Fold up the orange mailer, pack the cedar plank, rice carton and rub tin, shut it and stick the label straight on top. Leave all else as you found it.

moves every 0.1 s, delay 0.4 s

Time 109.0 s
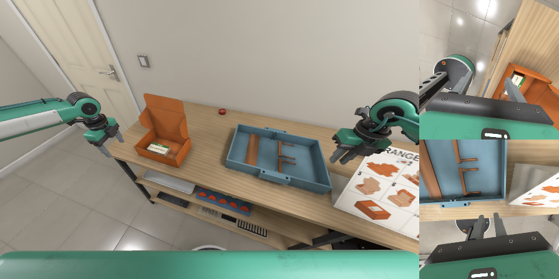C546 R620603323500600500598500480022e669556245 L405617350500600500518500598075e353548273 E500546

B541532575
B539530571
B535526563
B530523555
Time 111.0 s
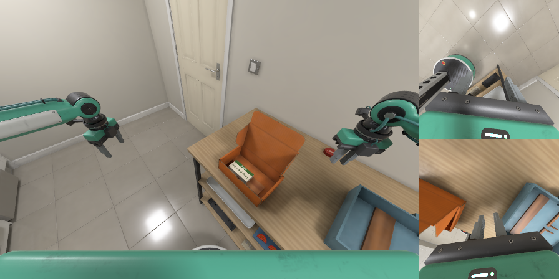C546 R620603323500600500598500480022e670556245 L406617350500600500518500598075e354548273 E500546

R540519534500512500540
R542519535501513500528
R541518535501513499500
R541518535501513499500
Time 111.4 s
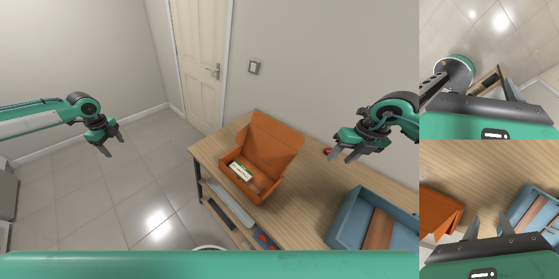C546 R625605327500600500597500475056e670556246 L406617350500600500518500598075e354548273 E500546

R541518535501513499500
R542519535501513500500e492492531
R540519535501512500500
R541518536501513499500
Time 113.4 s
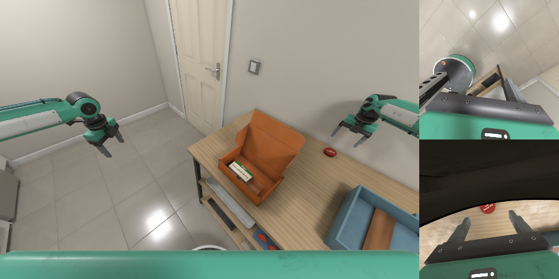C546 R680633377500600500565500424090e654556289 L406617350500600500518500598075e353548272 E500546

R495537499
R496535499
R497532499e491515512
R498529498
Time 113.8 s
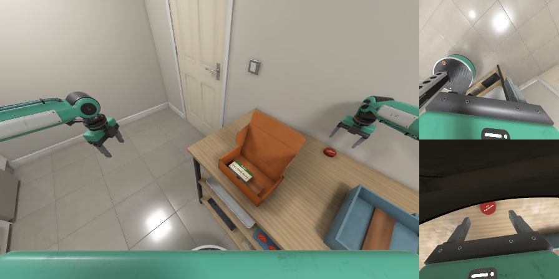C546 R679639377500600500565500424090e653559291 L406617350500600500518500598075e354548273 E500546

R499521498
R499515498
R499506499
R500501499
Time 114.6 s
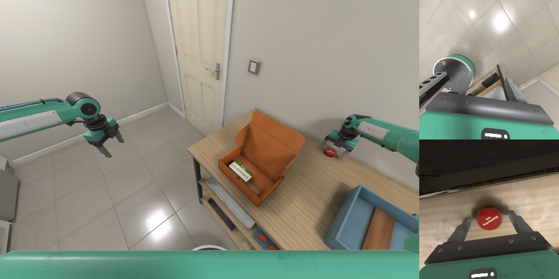C546 R678658377500600500565500424090e649568295 L406617350500600500518500598075e354548272 E500546

hold
R500498498
hold
R499498498
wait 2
R500499499500500500460 L502489480
R500499499500500500460 L503479465
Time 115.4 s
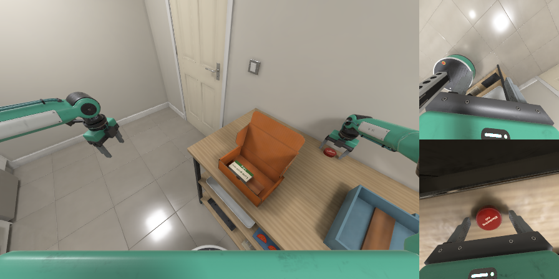C546 R678658377500600500565500424090e649568295 L406617350500600500518500598075e354548272 E500546

R499497498500500500462 L502483472
L500493488
hold
R499499500
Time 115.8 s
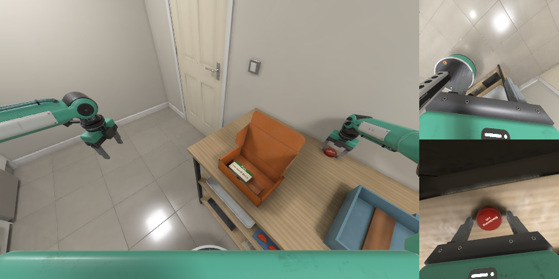C546 R679658377500600500565500424067e649568294 L406615344500600500518500598075e353548270 E500546

R499489499
R500477498
R500465498
R499457498
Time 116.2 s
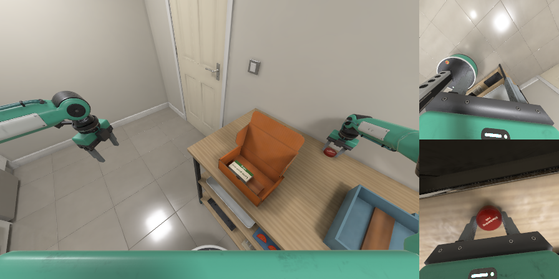C546 R678657377500600500565500424056e649568295 L406612340500600500518500598075e351549265 E500546

R499452499
R495452500500501500500
R478457500500502500500e504478493
R457461500500502500500e504476491
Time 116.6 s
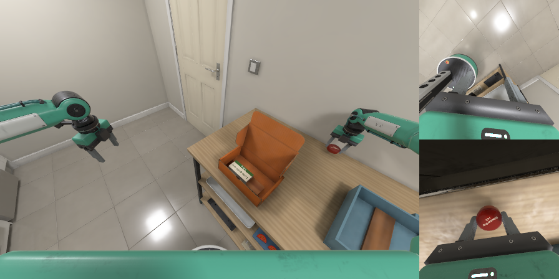C546 R679645377500600500565500424056e652561291 L406612340500600500518500598075e350549265 E500546

R448464499500503500500
R446464499500503501500
R445465499500503501500 L500500499
R446465499499503500500
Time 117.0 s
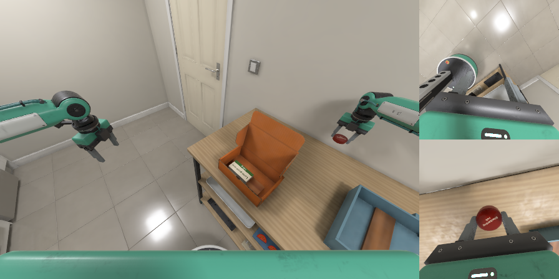C546 R669626377501600500563500423056e655551286 L406611340500600500518500598075e350549265 E500546

R446465499499503500500
R445465499500503501500e491482510
R446466498500504501500
R445465498500504501500
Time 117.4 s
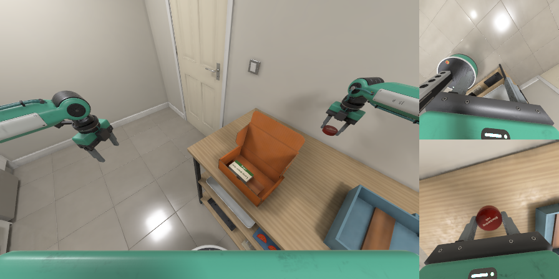C546 R647612377501600500560500420056e656545284 L407612340500600500518500598075e351549265 E500546

R445466498500503500500
R445468498500503500500
R444469497500503501500e481481518
R443470496500504501500e479479518
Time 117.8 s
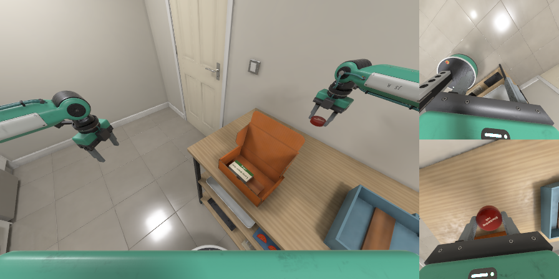C546 R624597377500600500556500417056e653538287 L407612340500600500518500598075e351549265 E500546

R443471496500504500500
R443474495500504500500
R441477495500504501500
R440480494500504501500e470482521
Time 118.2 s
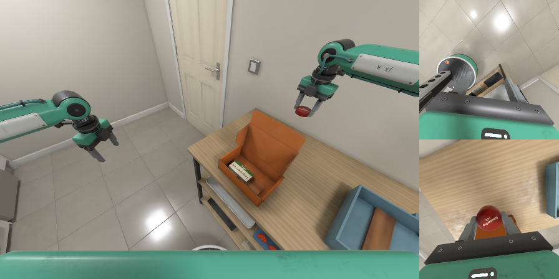C546 R600584376500600500551500414056e646530294 L407611340500600500518500598075e351549265 E500546

R440484493500504500500e468482521
R439489492500504500500e466485521
R438496491500504501500e465489522
R439503491500504501500e464493522
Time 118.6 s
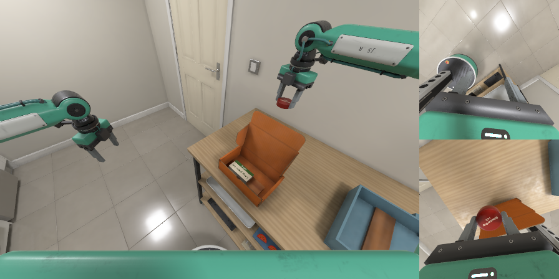C546 R575574374500600500546500411056e635522302 L407612340500600500518500598075e351549265 E500546

R441511489500505500500e464496521
R443518488501505500500e463500521
R446525488501504501500e464504521
R452529488500504501500e467507519
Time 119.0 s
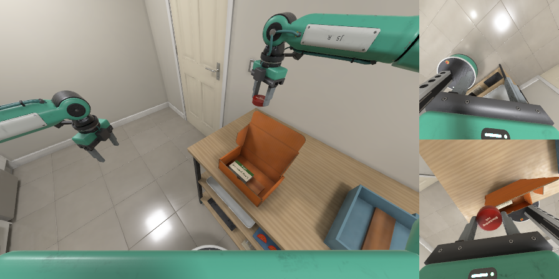C546 R549573370500600500540499408056e620517310 L407612340500600500518500598075e351549265 E500546

R472520492
R491507496
hold
hold
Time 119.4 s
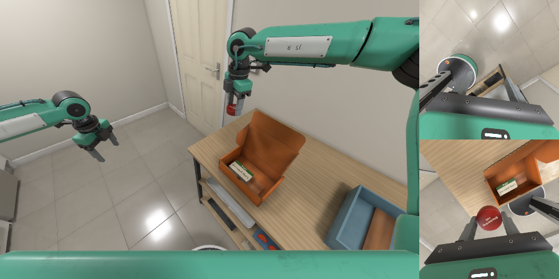C546 R526583366501600500534499406056e606517319 L407612340500600500518500598075e351549265 E500546

hold
hold
R501499500
R502500500 L501499500
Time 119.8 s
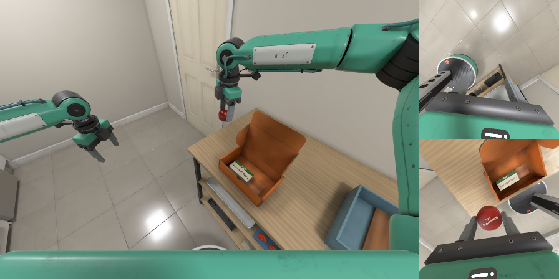C546 R523585365500600500533500406056e604518319 L407612340500600500518500598075e351549265 E500546

R503500499
hold
hold
L501499499
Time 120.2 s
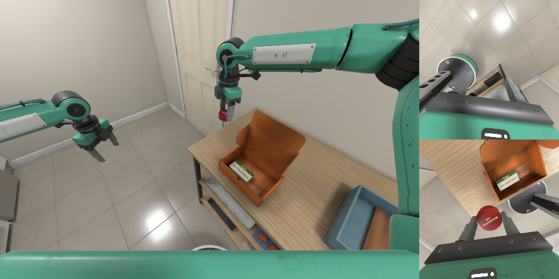C546 R523585365500600500533500406056e604518319 L407612340500600500518500598075e351549265 E500546

B500501498
B500506493
B501512485
B501519476
B501525467
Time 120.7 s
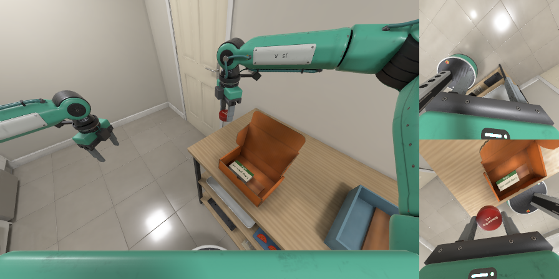C546 R524585365500600500533500406056e604518319 L407612341500600500518500598075e351549265 E500546

B502532459
B503538452
B503543445
B503547440
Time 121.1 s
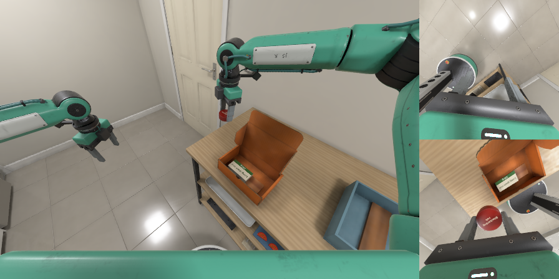C546 R523585365500600500533500406056e603518320 L407612341500600500518500598075e351549265 E500546

B504552432
B505556427
B506559423
B506562420
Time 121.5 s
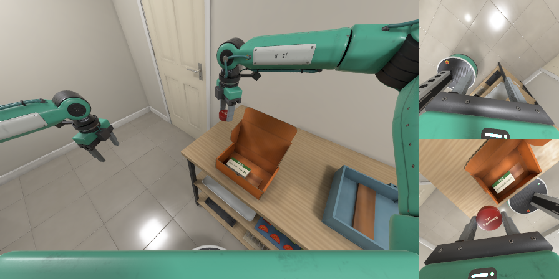C546 R523585365500600500533500406056e604518317 L407612341500600500518500598075e350549269 E500546

B506563419
B506565417
B507567414
B507565415
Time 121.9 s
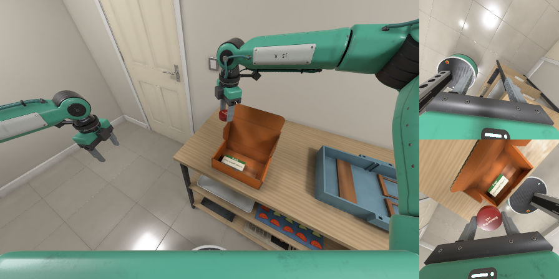C546 R523585365500600500533500406056e603518317 L407612341500600500518500598075e349549270 E500546

B507565416
B506564418
B506562420
B505558424
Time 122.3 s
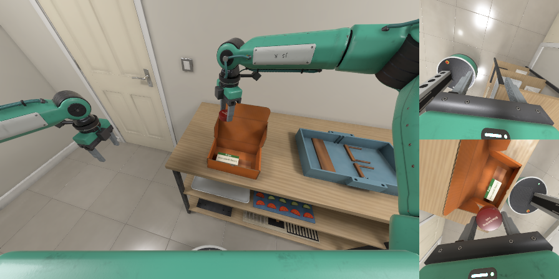C546 R524585365500600500533500406056e604518320 L407612341500600500518500598075e351549266 E500546

B505556427
R501499499 B504551434
B504547439
B503542446
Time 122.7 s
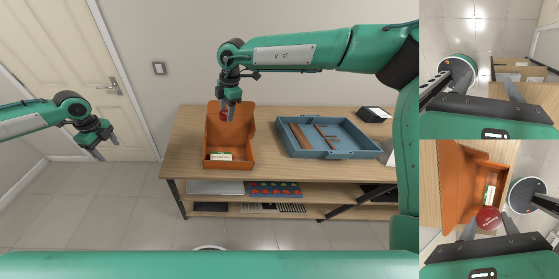C546 R524585365500600500533500406056e604518317 L407612341500600500518500598075e350549270 E500546

B503537453
B502532459
B501525467
B501518476
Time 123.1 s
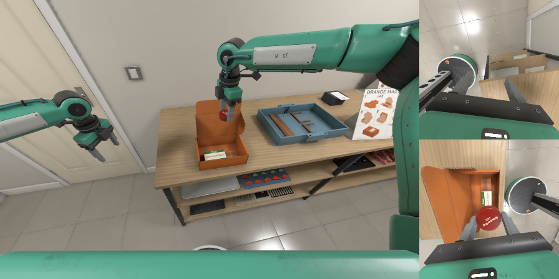C546 R524585365500600500533500406056e605518318 L407612341500600500518500598075e351548268 E500546

B501512484
B500506492
hold
hold
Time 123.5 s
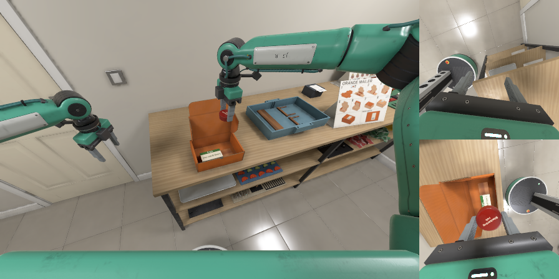C546 R524585365500600500533499406056e605518319 L407612341500600500518500598075e352548266 E500546

hold
hold
R500521499
R500543499
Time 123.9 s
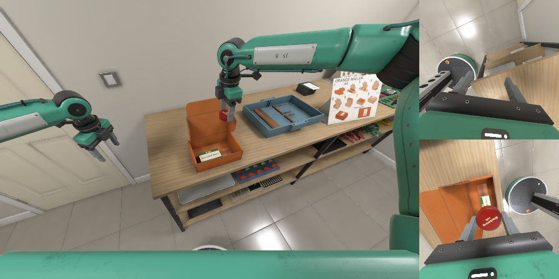C546 R524585365500600500533500406056e604518319 L407612341500600500518500598075e351549265 E500546

R500555499
R500552500e495524511
R499552498501499500500e494523510
R499552498e493525510
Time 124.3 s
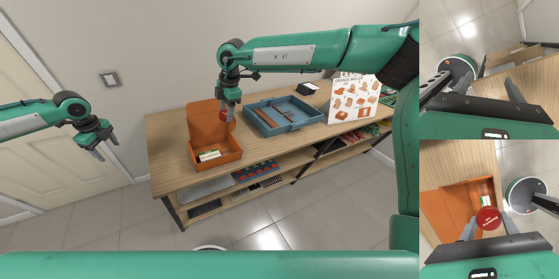C546 R523588365500600500533500406056e604519320 L407612341500600500518500598075e351549265 E500546

R499552498e491528511
R499548499e493527509
R500531499500500501500e495518506
hold
